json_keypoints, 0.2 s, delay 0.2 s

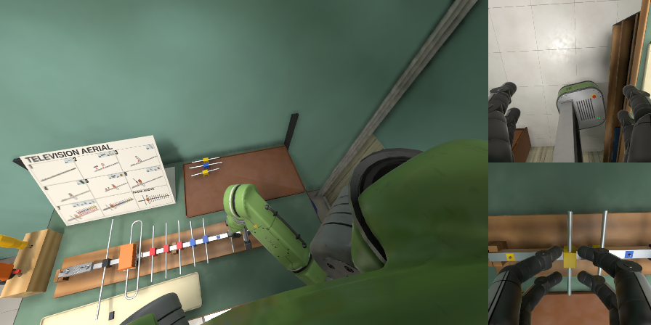R 273 -106 76, 1 0 -100, 20 98 0, 18, tips 19 -16 147, 18 18 147, -18 18 147, -18 -18 146. L 19 541 134, 0 0 -100, 96 -28 0, 126, tips 18 74 147, 18 -74 147, -18 -74 147, -18 74 147. Base. Head -25 55. Camera 95 -29 763, 52 -24 -82, -42 -91 0
{"right": {"points": [271.7, -106.1, 195.7, 269.6, -125.3, 75.7, 277.4, -87.6, 75.7], "thumb": [18.9, -16.5, 147.0], "index": [18.4, 18.0, 146.5], "middle": [-18.4, 17.7, 146.7], "ring": [-18.4, -17.9, 146.4]}, "left": {"points": [18.7, 540.5, 254.4, 88.8, 520.4, 134.3, -51.4, 561.5, 134.5], "thumb": [18.4, 74.0, 146.6], "index": [18.4, -74.1, 146.5], "middle": [-18.4, -74.1, 146.5], "ring": [-18.4, 74.1, 146.5]}, "base": [0.0, 0.0, 0.000], "head": [-0.436, 0.961]}

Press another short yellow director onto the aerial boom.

{"right": {"points": [266.8, -105.0, 197.9, 276.7, -118.3, 78.5, 281.3, -96.5, 78.6], "thumb": [18.9, -6.9, 147.0], "index": [18.4, 10.3, 146.5], "middle": [-18.4, 9.7, 146.7], "ring": [-18.4, -11.0, 146.4]}, "left": {"points": [18.7, 540.7, 254.3, 88.8, 520.5, 134.2, -51.4, 561.6, 134.4]}, "base": [0.0, -0.1, 0.000]}
